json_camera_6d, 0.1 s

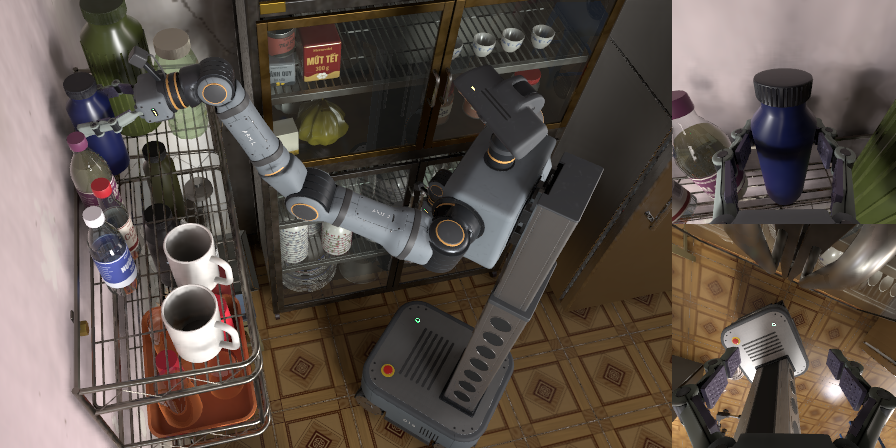R 305 14 2030, -4 58 81, 83 -43 35, 106. L -431 -195 1098, -97 22 7, -14 -81 57, 69. Camera 2326, 4 -58 -81
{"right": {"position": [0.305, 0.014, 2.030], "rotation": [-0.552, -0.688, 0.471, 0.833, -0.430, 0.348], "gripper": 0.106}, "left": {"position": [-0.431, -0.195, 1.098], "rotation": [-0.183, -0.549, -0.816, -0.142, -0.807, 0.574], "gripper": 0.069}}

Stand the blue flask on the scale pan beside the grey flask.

{"right": {"position": [0.307, 0.014, 2.029], "rotation": [-0.552, -0.689, 0.470, 0.833, -0.429, 0.349], "gripper": 0.106}, "left": {"position": [-0.422, -0.220, 1.062], "rotation": [-0.169, -0.551, -0.817, -0.140, -0.808, 0.573], "gripper": 0.060}}
